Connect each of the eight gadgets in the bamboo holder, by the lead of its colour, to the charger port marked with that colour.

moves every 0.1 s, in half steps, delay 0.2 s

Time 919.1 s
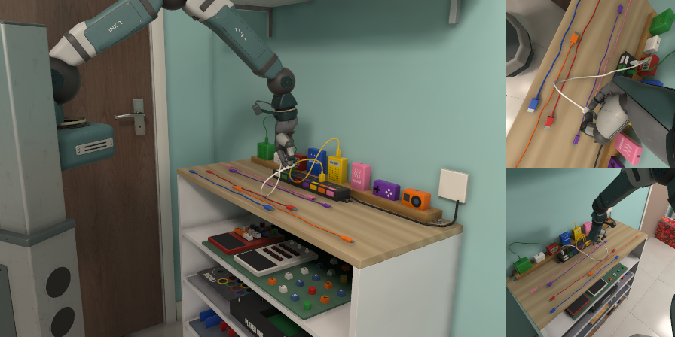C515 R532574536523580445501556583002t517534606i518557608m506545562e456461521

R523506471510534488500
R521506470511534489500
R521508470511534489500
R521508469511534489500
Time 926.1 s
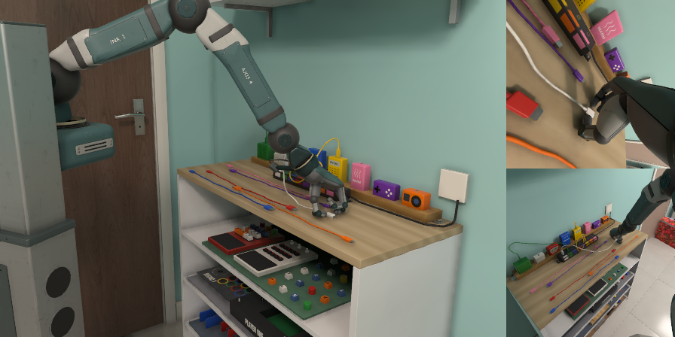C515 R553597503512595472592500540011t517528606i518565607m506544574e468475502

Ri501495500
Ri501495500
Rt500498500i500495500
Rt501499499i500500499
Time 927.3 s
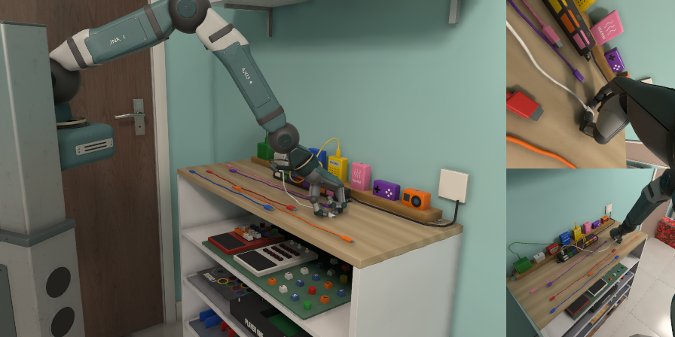C515 R553597503512595472592500540002t518534606i519558607m506544570e468475502

R500498500t500507497i501493496m500500497
R500492500m500500497
R500484500t500505498i501493497m500500497
R500480500t500503499i501495498
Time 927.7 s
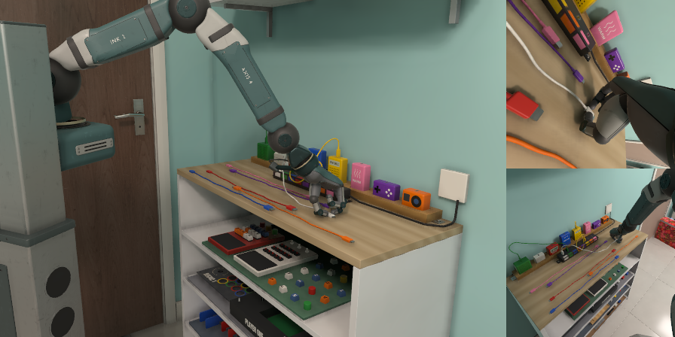C515 R553597503512595472592500540002t518534606i518557607m507544566e468475502

R498484499t500502499i501496498m500501499
hold
Rm500500501
hold
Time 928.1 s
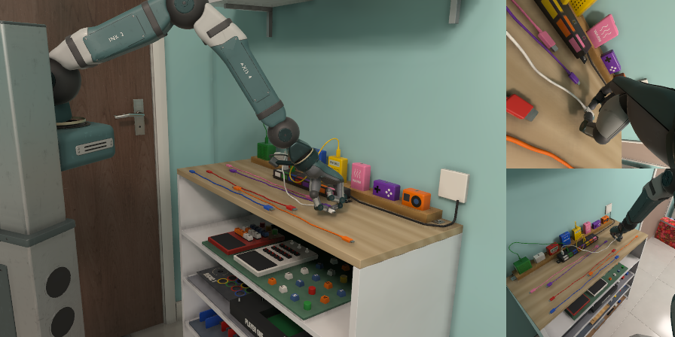C515 R552593503512595472592500540002t518534606i519557608m507545563e467472502

hold
R502492501
R505458505
R510424517502498501500
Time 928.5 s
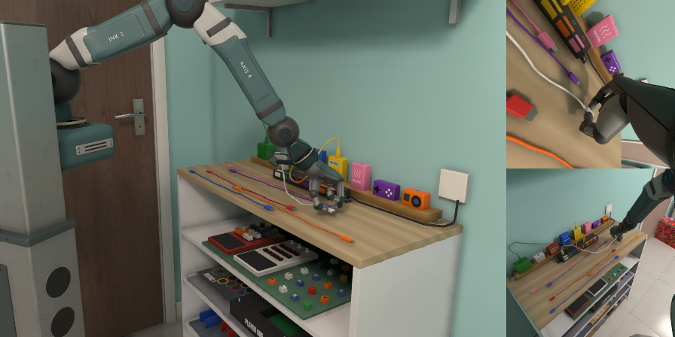C515 R552593503512595471592500540002t518534606i519557608m507544564e467472502

R521428545504496501500
R536452572505494504500
R546476588505494504500
R546490588505494504500
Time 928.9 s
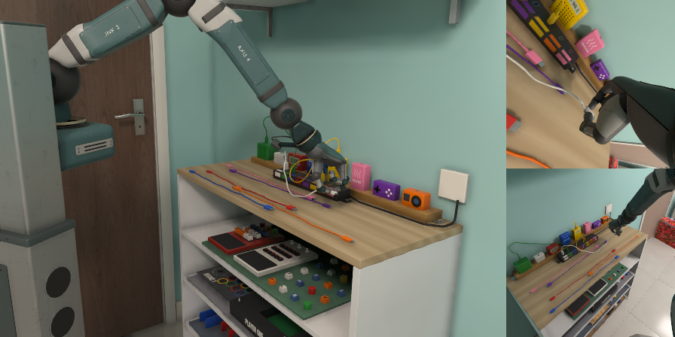C515 R556580510512596473591500541002t518534606i519557608m507544564e463467506

R537504577506494502500
R529518560504496501500
R517530536
R506534516
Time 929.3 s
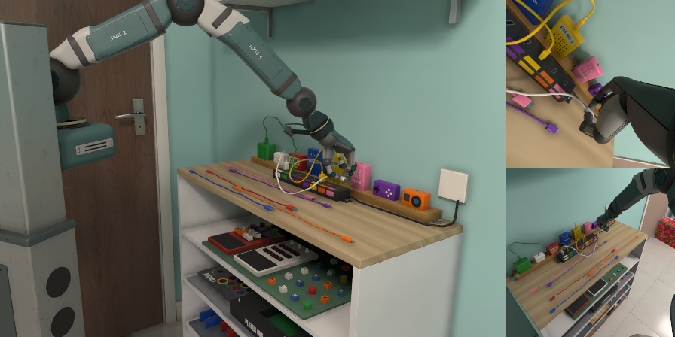C515 R565579527511597477589501545002t518534606i519557608m507544564e467474512

R501534504
R499532502
R499526502
R500518500
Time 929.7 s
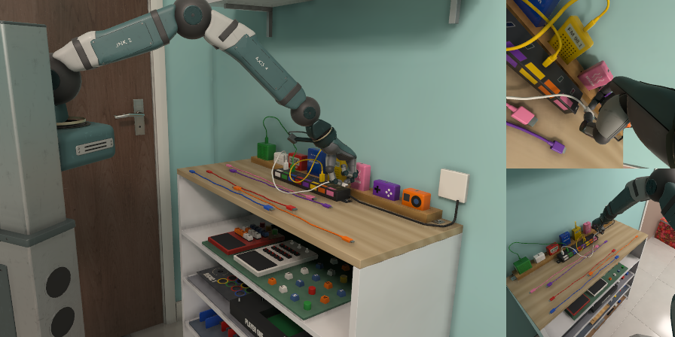C515 R566586530511597478589501546002t518534606i519557608m507544564e469480514

R498508499
R498504499
hold
R500500500500500500500
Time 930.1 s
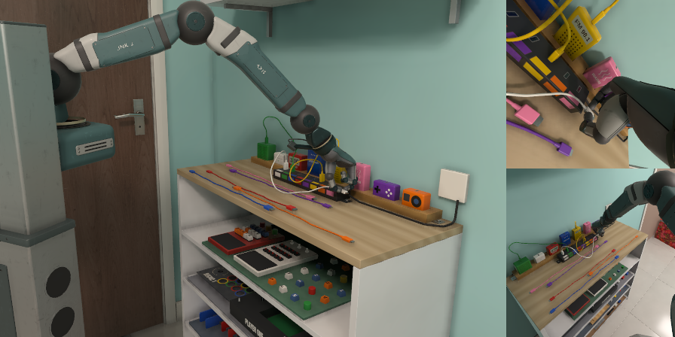C515 R566589530511597478589500546002t518534606i519557608m507544564e470481514

R500500500
R500504500t499501500m500500501
R500508500i500497498m500500502
R500510500
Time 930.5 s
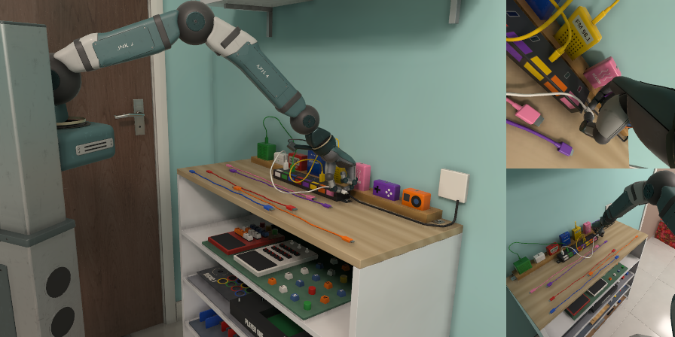C515 R566590530511597478589500546002t518534606i519557608m507544564e470481514

R500510500m500500502
R500508500
R500508500
R500506500
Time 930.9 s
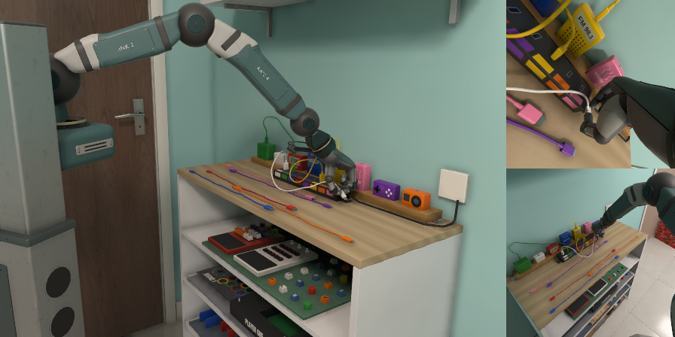C515 R566592530511597478589500546002t517533607i519557607m507544567e470483514

R500506500
hold
hold
hold
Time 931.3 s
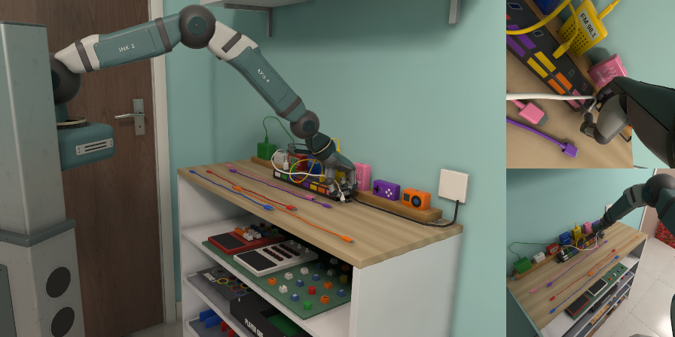C515 R566593530511597478589500546002t517533607i519557607m507544567e471483514

R498502499
R498504499
R498506501t501502499
R498506501
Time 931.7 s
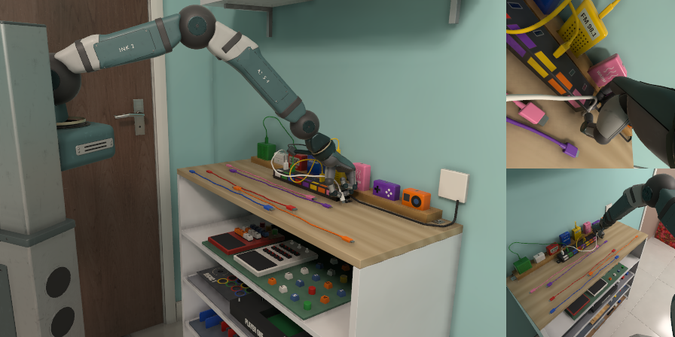C515 R566593530511597478589500546002t517533607i519557607m507544567e471483514

R498506501t502502499
R498508501
R497508503
hold
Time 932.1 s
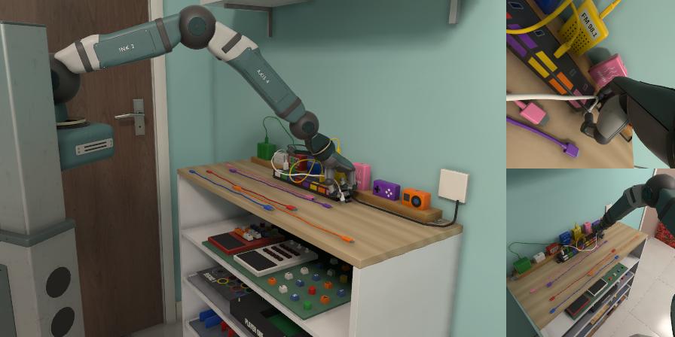C515 R566593530511597478589500546002t516534606i519557607m507544567e471484514

R497506503
hold
hold
hold
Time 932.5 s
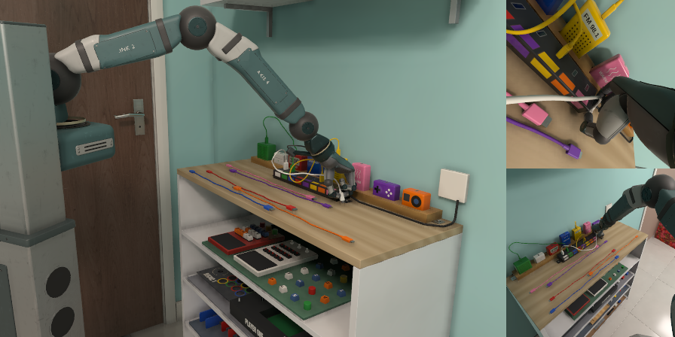C515 R566594531511597479589500546002t517534606i518557607m507544567e471484514

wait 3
Rt501504498i501495498m500500501
R501500498t501507497i501493497m500500499
R501498496t502508496i502491496m500500498
R501494496m500500497
R502486494t501506497i501494497m500500497
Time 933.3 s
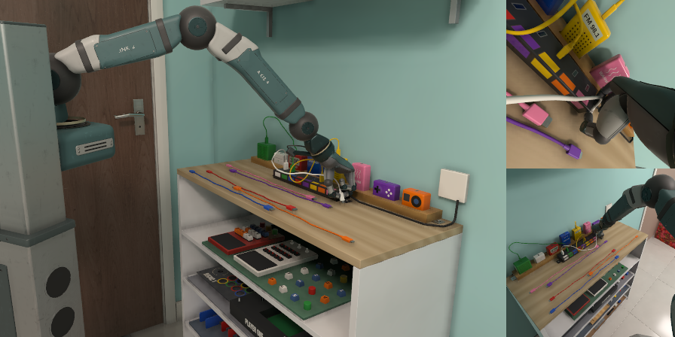C515 R566594531511597478589500546002t518534606i519557608m507544566e471484514

R502476494t500504498i500496498
R501466498m500501499
R501458502
R498460514498496499500
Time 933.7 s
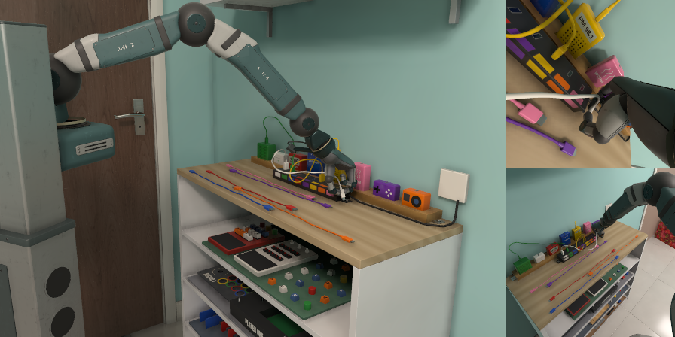C515 R566589530511597478589500546002t518534607i518557608m507544564e469481514

R496464528497492497500
R495482540495488496500
R495498546495486496500
R497508549495484495500
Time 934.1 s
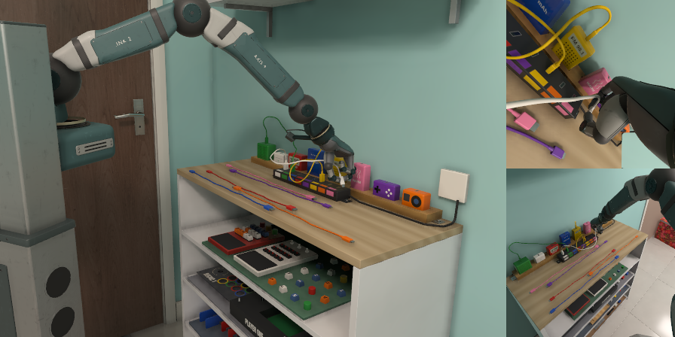C515 R566582535514596477586500551003t518534607i518557608m507545564e467476516

R495508546495486495500
R496504530497490497500
hold
hold
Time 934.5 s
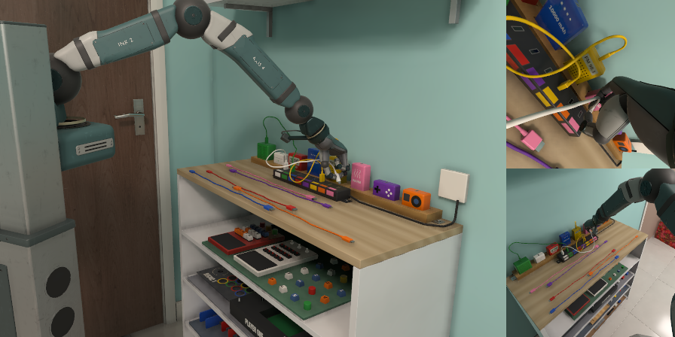C515 R565583543519595475581499559003t518534607i518557608m507545564e467478520

hold
R499500502
hold
hold
